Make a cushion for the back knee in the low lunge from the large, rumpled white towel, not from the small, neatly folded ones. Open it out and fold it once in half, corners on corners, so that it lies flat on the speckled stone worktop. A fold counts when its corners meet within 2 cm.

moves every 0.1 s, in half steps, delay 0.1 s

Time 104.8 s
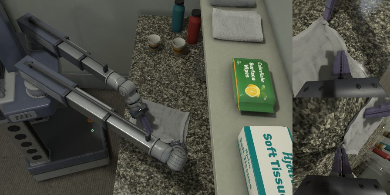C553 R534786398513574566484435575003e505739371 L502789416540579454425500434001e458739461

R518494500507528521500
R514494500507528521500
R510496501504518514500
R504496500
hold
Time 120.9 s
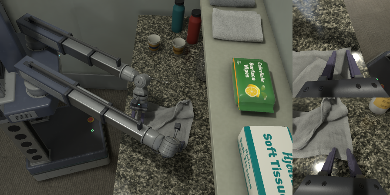C553 R536790404528580553588500453034e497739385 L485790419485580442403500524031e473739470

hold
hold
R498500502498500500496 L500498500500500500496
R496500502 L502498500
L504498500
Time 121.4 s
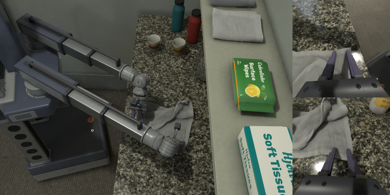C553 R535790404528580553588499453034e497739385 L485790419486580442403500524031e473739470

R494498503 L506498499
R494498503 L506498499500500500496
R493498505 L506498499
R495498505500500502505 L506498499500500500496
R494498503500500502505
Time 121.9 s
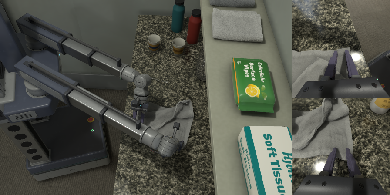C553 R534790404528580553588500453028e496739386 L486790419486580442403500524020e474739469

R496498502500500502505 L502498502500500500496
R498498502498500500505
R498498502498500500505 L500498502502500500496
R500498502498500500505
R500498502500500500505 L500498500500500500497
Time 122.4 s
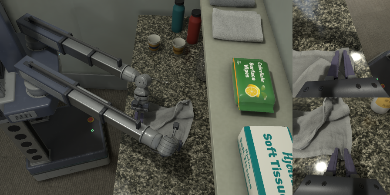C553 R534790404528580552588500453015e496739386 L486790419486581443403500524012e475739469

R500498502500500500505
R500498502500500500505 L500498500500500500497
R500498502500500500505
R500498502500500500505 L500498500500500500497
R500498502500500500505
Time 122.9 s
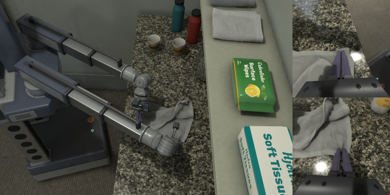C553 R534790404528580553588500453005e496739386 L486790419486580442403500524000e475739469

L500498502
R500498502500500500505
L500496502498500500533
L500490500494498501500
L500482502488498501500
L500478502486498504500
L500478504486498504500
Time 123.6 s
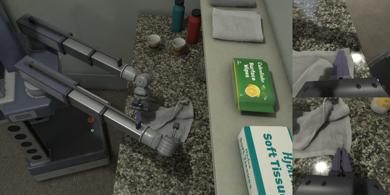C553 R534790404528580553588500453004e496739386 L486788419486578439403500523002e475739472

L497482504490496503500
hold
L497498504500498500500
L500504502504498500500
L498508502506498497500
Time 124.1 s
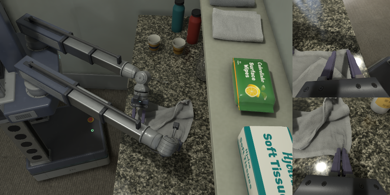C553 R534790404528580553588500453004e496739386 L486786419486574435402500521033e474739474

L498506502506500499500
hold
hold
hold
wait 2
L500504500504500498500
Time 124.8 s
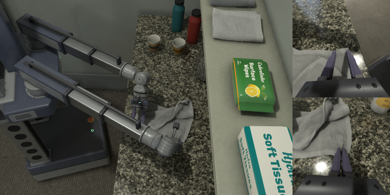C553 R534790404528580553588500453004e496739386 L486787420486576437402500521033e474739473

L500510500508500497500
L500512500510500497500
L500510502508500499500
L500506502506500499500
hold
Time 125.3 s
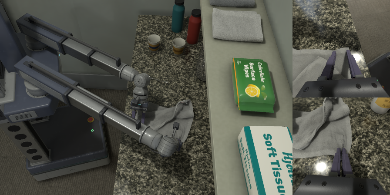C553 R534790404528580553588500453004e496739386 L486790419487580442402500521033e473739470

hold
hold
L500500502502500500494
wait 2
L502500502
hold
L504500501500498500494
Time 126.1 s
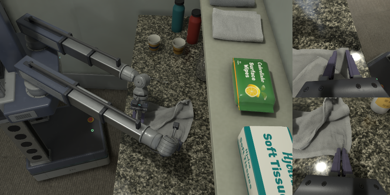C553 R534790404528580553588500453004e496739386 L486790419487581442402500521027e473739470

hold
L502498502500500498494
L502500502
L502500502500500500494
hold
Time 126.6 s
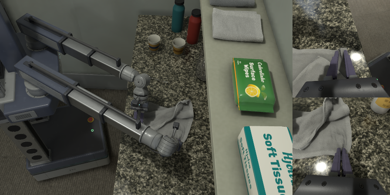C553 R534790404528580553588500453004e496739386 L486790419488581442402500521011e473739470

L502500502500500500497
hold
L500500502500500500497
hold
hold
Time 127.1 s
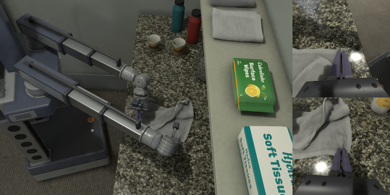C553 R534790404528580553588500453004e496739386 L486790419488581442402500521004e474739470

R500494500 L500494502
R500482500e502484500 L500482502e500484498
R500468502e502470500 L500468502500500500504e500470498
R498460502e502462502 L500462502e500462498
R498468502e500472500 L500470502e500472498
Re502486500 Le500486498
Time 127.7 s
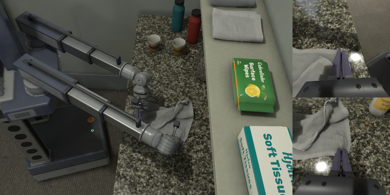C553 R534785404528580553588500453004e495734386 L487785419488581442402500521004e474734470

L500494500500500500500
hold
hold
L498496502
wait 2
R498486502506500497500 L500486500492500501500
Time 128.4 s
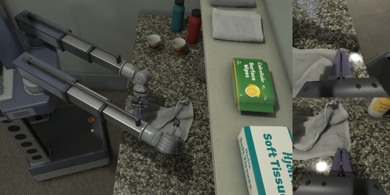C553 R534784404528580553588500453004e495733386 L487784419488581442402500521004e474733470

R498472500515500492500 L500472500482500502500
R498458498523500487500 L500456498472500505500
R497446494528498484500 L500444496467500508500
R497438494532498482500 L501436492463500509500
R497430490534500482500 L503428492461500509500
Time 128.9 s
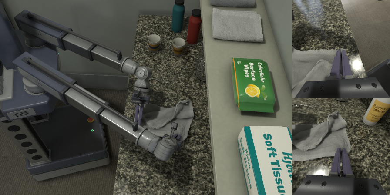C553 R534775403535566566588500453004e492733377 L487775418484566427402500521004e475733477

R497424488536500481500 L503422490459500509500
R496420486536500481500 L503416488457500509500
R496418482536500481500 L502414482459500509500
R497414478536500481500 L501412476459500507500
R498412470536500479500 L501410472459500507500
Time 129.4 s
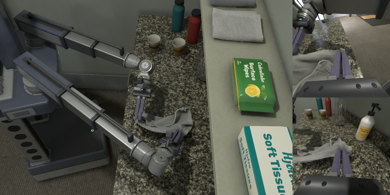C553 R533758399543539581588500453004e487733365 L488757414481537409402500521004e478733483

R500410464536500479500 L500406470459500509500
R497410460536500481500 L500404466459500509500
R499408458536500481500 L499404462459500509500
R499406456536500481500 L497404460459500509500
R501406456536500479500 L497404462457500509500
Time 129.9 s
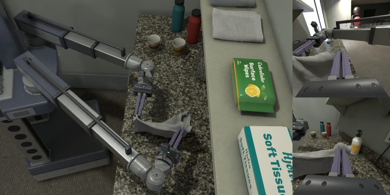C553 R533738389547507588588500453004e486733353 L488736405479504402402500521004e479733480

R499406458536500479500 L500402464457500509500
R499406460536500479500 L500404466457500509500
R497408462536500481500 L500404466457500509500
R500410464536500481500 L498406468457500509500
R498412466536500481500 L500408470457500509500
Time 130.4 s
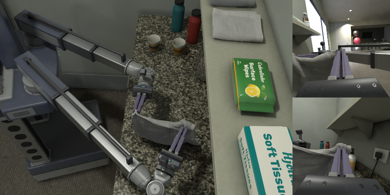C553 R533718379546475585588500453004e487733345 L488715397480470407402500521004e479733469

R500412468536500479500 L500410470457500509500
R498414470536500479500 L501414472457500509500
R498418470536500481500 L499418474459500509500
R499424472534500482500 L499424476459500507500
R499432474532500484500 L499430478461498507500
